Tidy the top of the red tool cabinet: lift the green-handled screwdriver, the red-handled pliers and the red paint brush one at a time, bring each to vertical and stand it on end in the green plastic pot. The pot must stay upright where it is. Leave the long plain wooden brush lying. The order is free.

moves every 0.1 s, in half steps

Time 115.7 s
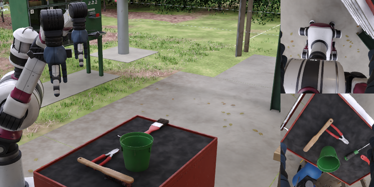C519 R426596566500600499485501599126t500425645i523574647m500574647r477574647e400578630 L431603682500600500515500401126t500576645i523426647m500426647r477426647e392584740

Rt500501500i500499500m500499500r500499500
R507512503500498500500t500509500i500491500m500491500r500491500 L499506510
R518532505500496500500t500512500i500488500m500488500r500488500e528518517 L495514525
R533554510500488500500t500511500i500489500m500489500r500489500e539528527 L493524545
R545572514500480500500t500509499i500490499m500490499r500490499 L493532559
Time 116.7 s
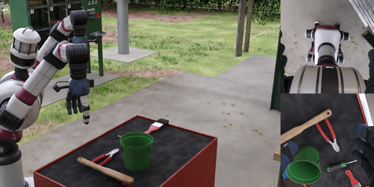C519 R445630572498600500446499584086t500444645i523547647m500547647r477547647e412588641 L427616704500600500515500401126t500576645i523426647m500426647r477426647e390587767

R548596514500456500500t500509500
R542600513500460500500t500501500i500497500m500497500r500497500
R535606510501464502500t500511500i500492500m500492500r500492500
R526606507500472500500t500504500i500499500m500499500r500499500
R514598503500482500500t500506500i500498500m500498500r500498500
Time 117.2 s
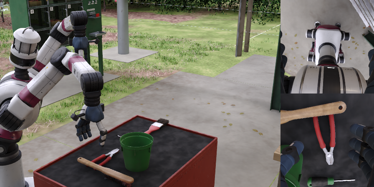C519 R455657574497600500422498563071t500453645i523542647m500542647r477542647e418595644 L427616704500600500515500401126t500576645i523426647m500426647r477426647e390587768

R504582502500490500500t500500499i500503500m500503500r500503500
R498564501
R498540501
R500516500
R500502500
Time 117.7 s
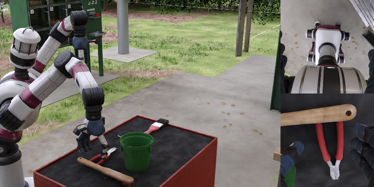C519 R455669575497600500421498561074t500453645i523544647m500544647r477544647e422599645 L427616704500600500515500401126t500576645i523426647m500426647r477426647e390587768

hold
hold
hold
R495502503498494501500
R488504508497490499500
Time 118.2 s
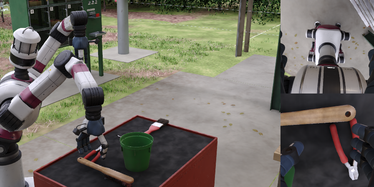C519 R454669575497600499419498559074t500453645i523544647m500544647r477544647e421599646 L427616704500600500515500401126t500576645i523426647m500426647r477426647e390587768

R483506514499486498500
R478508517500482500500
R476510518500482500500
R478508517500482500500
R483506514500484500500e482486509
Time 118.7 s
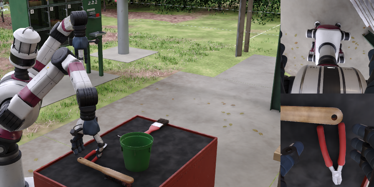C519 R448671579498600498411499545074t500453645i523544647m500544647r477544647e418597651 L427616704500600500515500401126t500576645i523426647m500426647r477426647e390587768

R487504509498488501500e485486503
R492502505e490490499 L500500500
hold
hold
hold
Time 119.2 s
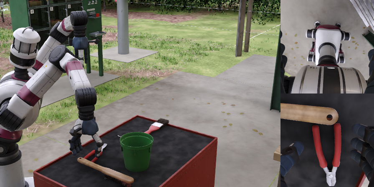C519 R447672580497600497409499542074t500453645i523544647m500544647r477544647e415594651 L427616704500600500515500401126t500576645i523426647m500426647r477426647e390587768

R500502500
R500504500
R499508498
R501510497503500501500
R501510497
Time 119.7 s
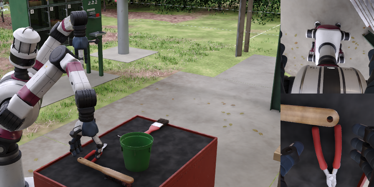C519 R447673580497600498409498542074t500453645i523544647m500544647r477544647e416595651 L427616704500600500515500401126t500576645i523426647m500426647r477426647e390587768

R499510498
R499510498
R500510500
R500512500t500501500
R500512500t500505500i500498500m500498500r500498500
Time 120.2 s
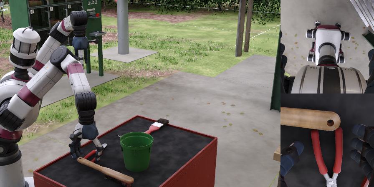C519 R447676580497600498409498542074t500453645i523544647m500544647r477544647e417595650 L427616704500600500515500401126t500576645i523426647m500426647r477426647e390587768

R500510500t500503500
R500510500t500506500i500497500m500497500r500497500
R499510498t500501500i500499500m500499500r500499500
R499510498
R500510500t500498500
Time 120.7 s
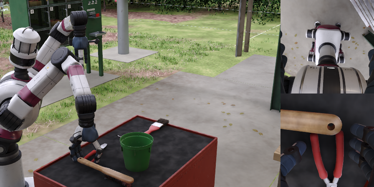C519 R447679579497600498409498542068t500457645i523542647m500542647r477542647e418596649 L427616704500600500515500401126t500576645i523426647m500426647r477426647e390587768

R500510500
R500510500t500499500
R500510500
R500500500t500504500i500496500m500496500r500496500
Rt500505500i500495500m500495500r500495500
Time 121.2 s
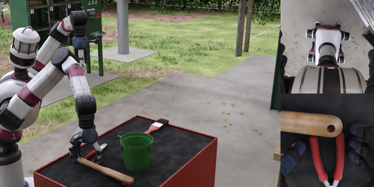C519 R447680579497600499409498542067t500457645i523541647m500541647r477541647e418597649 L427616704500600500515500401126t500576645i523426647m500426647r477426647e390587768

Rr500495500
Rt500505500i500495500m500495500r500495500
Rt500505500i500495500m500495500r500495500
Rt500505500i500495500m500495500r500495500
Rt500505500i500495500m500495500r500495500
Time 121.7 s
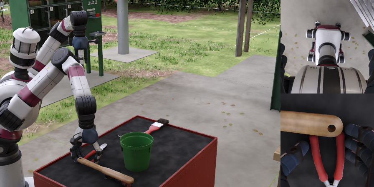C519 R447680579497600498409498542055t500462645i523534647m500534647r477535647e418597649 L427616704500600500515500401126t500576645i523426647m500426647r477426647e390587768

Rt500505500i500495500m500495500r500499500
Rt500505500i500495500m500495500r500501500
Rt500499500i500495500m500499500
Rt500499500i500495500
Ri500495500
Ri500495500
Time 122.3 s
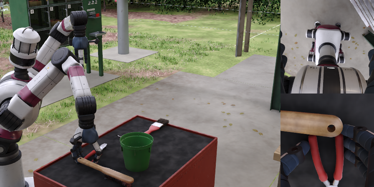C519 R447680579497600498409498542052t500463645i523527647m500533647r477535647e418597649 L427616704500600500515500401126t500576645i523426647m500426647r477426647e390587768

Rt500501500i500499500r500499500
Rt500513498i500495499m500493499r500493499
Rt500524494i500490497m500487497r500488498
Rt500530491i500485495m500484496r500485497
Rm500484496
Rt500529490i500487496m500481495r500483496
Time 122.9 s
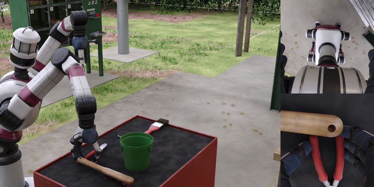C519 R447680579497600498409498542047t500467644i523520645m500532647r477533646e418597649 L427616704500600500515500401126t500576645i523426647m500426647r477426647e390587768

Ri500493499m500479495r500482496
Rt500527491i500494499m500480495r500483496
Rm500479495r500482496
hold
hold
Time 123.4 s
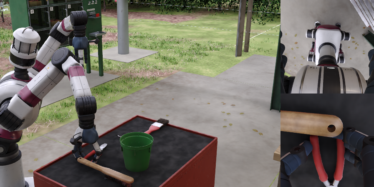C519 R447680579497600499409498542047t500468644i523510643m500533647r477533646e418597649 L427616704500600500515500401126t500576645i523426647m500426647r477426647e390587768

R500474500
R503446501502502499500
R507420500506512501500
R512406497511524502500
R518412495520540501500
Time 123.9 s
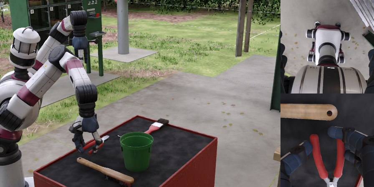C519 R448665579496600502413496550047t500469644i523510642m500533647r477533647e415593648 L427616704500600500515500401126t500576645i523426647m500426647r477426647e390587768

R524426496528552499500
R525438498528558496500
R525446498528558496500
R523452499527560497500
R522456497527560497500
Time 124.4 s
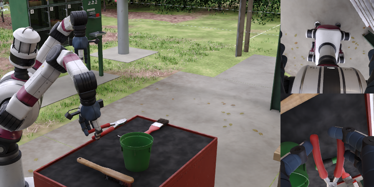C519 R455649579506596526449481584047t500469644i523510642m500533647r477533647e416590636 L427616704500600500515500401126t500576645i523426647m500426647r477426647e390587768

R522458497526560500500
R522458500524560501500
R522458500525560502500
R522458500527558504500
R525460498528556506500
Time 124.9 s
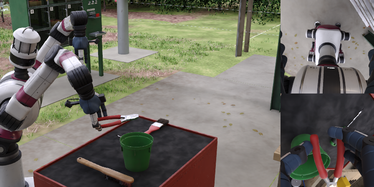C519 R461637579523589539499460592047t500469644i523510642m500533647r477533647e415589629 L427616704500600500515500401126t500576645i523426647m500426647r477426647e390587768

R525460498530556506500
R525462498533552507500
R527462497537550509500
R527466494541546512500
R527468494546540513500
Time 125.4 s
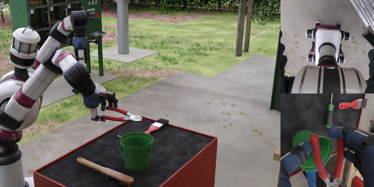C519 R468627579537577552542437565047t500469644i523510642m500533647r477533647e415588621 L427616704500600500515500401126t500576645i523426647m500426647r477426647e390587768

R526470495550536515500
R526474495553532516500
R524476496554530517500e491502446
R523480495555526519500e485500443
R523480495556522521500e483502442
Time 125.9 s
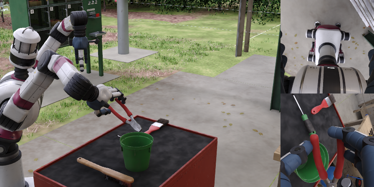C519 R475620578544553572566426515047t500469644i523510642m500533647r477533647e413589607 L427616704500600500515500401126t500576645i523426647m500426647r477426647e390587768

R522482493557520522500e486506445
R520484494557520525500e491510453
R521486496556518528500e490510463
R522484497556516528500
R524484496556516528500
